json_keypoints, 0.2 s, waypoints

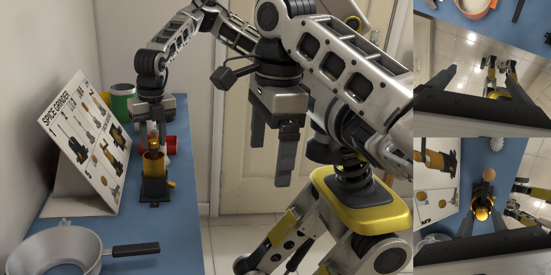R 446 -124 160, 0 0 -100, -95 -31 0, 37. L 282 272 320, 0 0 -100, 0 -100 0, 110. Base. Camera 466 743 589, -16 -89 -43, -99 17 2
{"right": {"points": [446.1, -123.9, 280.3, 472.7, -115.8, 160.2, 418.9, -133.1, 160.4]}, "left": {"points": [282.4, 272.2, 439.6, 282.5, 207.1, 319.6, 282.4, 337.1, 319.5]}, "base": [0.0, 0.0, 0.000]}

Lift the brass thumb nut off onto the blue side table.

{"right": {"points": [445.7, -124.0, 280.8, 455.6, -125.8, 160.8, 435.8, -123.0, 160.8]}, "left": {"points": [282.3, 272.1, 439.6, 282.5, 207.0, 319.7, 282.3, 337.0, 319.6]}}
